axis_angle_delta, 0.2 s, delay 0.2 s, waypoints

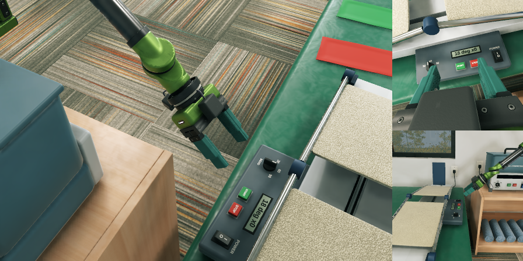R 624 137 174, 73 -8 -68, -10 -99 0, 66. Camera 774 -291 779, -29 56 -77, 88 47 0

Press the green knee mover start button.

position: -0.2 0.0 0.4; rotation: 0.74 -0.63 0.23 0.5; gripper: 9.4
